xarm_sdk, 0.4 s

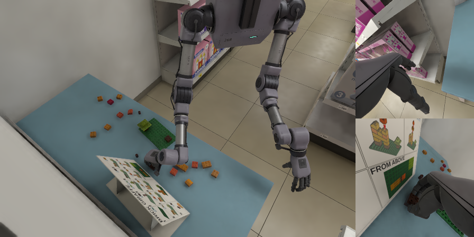R 416 -506 21, -2 -2 -100, -68 -73 3, 25, tips 15 27 124, 22 67 125, 5 67 125, -12 41 58, -27 38 53. L 621 140 103, 0 0 -100, -100 0 0, 96, tips 15 12 123, 26 -105 124, 5 -106 125, -16 -106 122, -40 -102 103. Base. Camera 972 -408 1121, -61 6 -79, 14 99 -4
right.set_servo_cartesian([415.7, -506.0, 20.7, 178.4, 0.1, -43.0])
right.set_gripper_position(225)
right.move_thumb(14.6, 26.7, 124.0)
right.move_index(22.2, 67.0, 125.5)
right.move_middle(5.0, 67.2, 124.8)
right.move_ring(-11.5, 40.8, 58.0)
right.move_little(-27.3, 38.4, 53.2)
left.set_servo_cartesian([621.4, 139.6, 103.0, -180.0, 0.0, -90.0])
left.set_gripper_position(850)
left.move_thumb(15.0, 12.0, 123.1)
left.move_index(25.9, -105.4, 124.4)
left.move_middle(5.0, -106.2, 125.3)
left.move_ring(-16.1, -106.3, 121.7)
left.move_little(-39.7, -102.0, 103.2)
base.move(0.0, 0.0, 0.0)

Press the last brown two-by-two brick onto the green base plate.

right.set_servo_cartesian([415.6, -505.9, 38.2, 178.5, 0.1, -42.9])
right.set_gripper_position(95)
right.move_thumb(17.6, 51.2, 116.1)
right.move_index(21.2, 53.8, 121.4)
right.move_middle(5.0, 55.1, 121.0)
right.move_ring(-11.6, 43.5, 55.6)
right.move_little(-27.3, 39.1, 51.5)
